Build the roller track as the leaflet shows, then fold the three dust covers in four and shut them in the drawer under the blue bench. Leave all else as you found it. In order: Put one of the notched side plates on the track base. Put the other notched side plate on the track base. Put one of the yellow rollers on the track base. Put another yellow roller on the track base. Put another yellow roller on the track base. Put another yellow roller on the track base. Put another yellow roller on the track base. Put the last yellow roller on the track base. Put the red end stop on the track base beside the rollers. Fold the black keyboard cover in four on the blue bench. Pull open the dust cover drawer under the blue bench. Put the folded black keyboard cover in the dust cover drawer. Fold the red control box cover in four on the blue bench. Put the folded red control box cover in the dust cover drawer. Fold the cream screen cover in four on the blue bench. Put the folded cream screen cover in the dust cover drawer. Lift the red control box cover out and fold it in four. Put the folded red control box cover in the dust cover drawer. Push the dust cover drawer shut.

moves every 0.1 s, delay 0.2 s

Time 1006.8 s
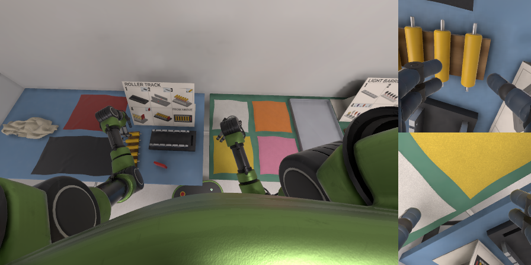C566 R538700340489599508445501416099t500441645i512558647m488557646e558653238 L391711348502598483492518598050t500534645i512467647m488467647e431650264 E491566

Re500484500 Le500484501
hold
R501498499e500490500 Le500490501
Re500493500
hold
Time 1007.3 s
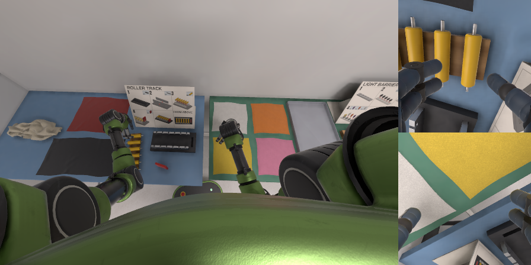C566 R540707342489599509445501416099t500441645i512558647m488557646e560651240 L392717350502598483491517598050t500534645i512467647m488467647e432649266 E491566

hold
R500499499
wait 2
L501504499t500498500i500501500m500502500
L501510499t500491498i500507499m500507499
L501515499t500495500i500505500m500505500
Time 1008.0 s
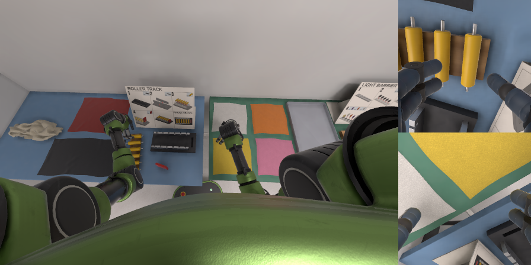C566 R540708342489599509445501416099t500441645i512558647m488557646e560651239 L392719350502598483491517598050t500534645i512467647m488467647e432648266 E491566

L501517499t500496500i500505500m500505500
L501517499t500497501i500504500m500504500
L501516499500500501500t500494499i500505499m500505499
L501514499t500498500i500502500m500502500
L500512499t500493498i500505499m500506499
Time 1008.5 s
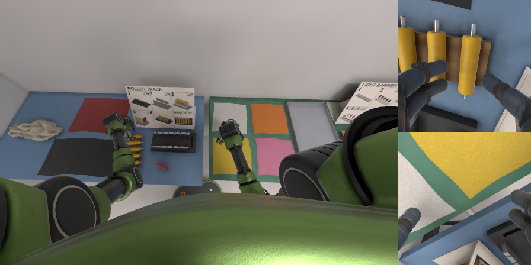C566 R540708342489599509445501416099t500441645i512558647m488557646e560651239 L392725350502598483491517598035t500526645i512474646m488474646e432648267 E491566

L500511499t500502501i500500501m500499501
L500510499t500501501i500499501m500499501
L500510499t500503501i500499501
L500509499m500499500
L501507499
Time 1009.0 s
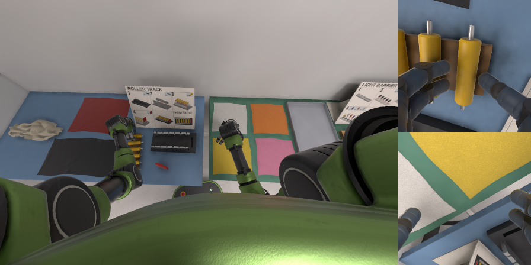C566 R540708342489599509445501416099t500441645i512558647m488557646e560651239 L392730350501598482491518598031t500524645i512476647m488476647e431648268 E491566

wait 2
L501502498t500502501
Lt500503501
hold
Lt500499501i500504500m500505500
Lt500497501i500505500
Lt500497501i500505500m500505500
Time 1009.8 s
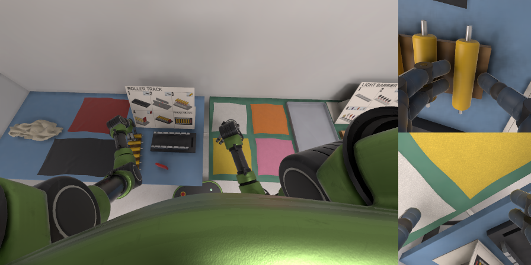C566 R540708342489599509445501416099t500441645i512558647m488557646e560651240 L392732350501599483491517598030t500523645i512476647m488476647e431647269 E491566

Lt500496500i500505500m500505500
Lt500495500i500501500m500501500
hold
Lt500499500i500503499m500503499
Lt500494497i500508497m500509497
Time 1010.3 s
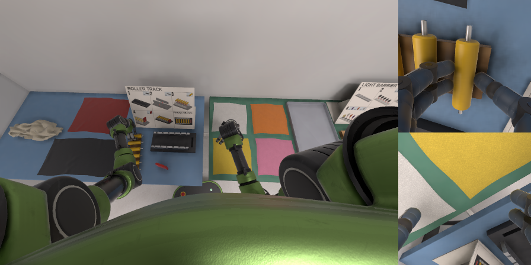C566 R540708342489599509445501416099t500441645i512558647m488557646e560651240 L392732350501599483491517598021t500518645i512481647m488481647e431647269 E491566

Lt500489495i500513496m500513496
Lt500487495i500513496m500513496
Lt500487495
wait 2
L501496498
L501490498
L501485498
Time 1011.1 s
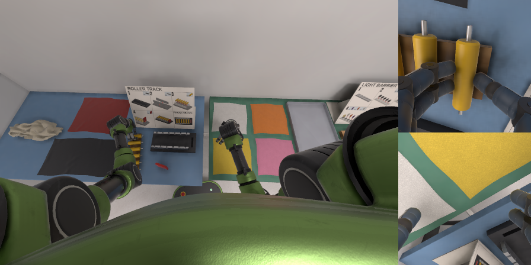C566 R540708342489599509445501416099t500441645i512558647m488557646e560651240 L392732350501598483491517598018t500517644i512483646m488483646e431647269 E491566

L501481499
L504480498500504500500
L508480497500508500500
L513480495499514500500
L517480494498518500500
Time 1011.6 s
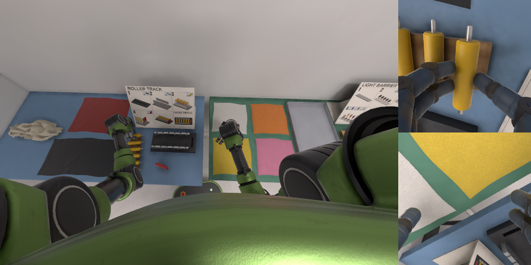C566 R540708342489599509445501416099t500441645i512558647m488557646e560651239 L393726350501598483493517598018t500517644i512483646m488483647e432648267 E491566

L519479494498521500500
L520479493498523500500
L521482493498523500500
L521485494498524501500
L520490494498523501500
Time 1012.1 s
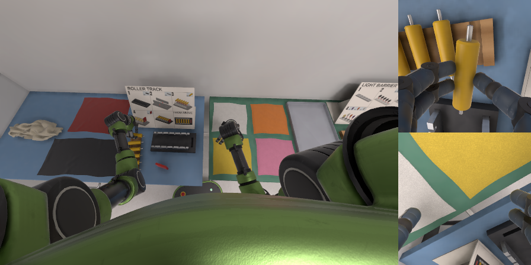C566 R540708342489599509445501416099t500441645i512558647m488557646e560651239 L399719348496598481518519597018t500517644i512483646m488483647e435649264 E491566

L520494495498523502500
L519497495498523502500
L519498496498523502500
L519499496498523503500
L519500496498523503500
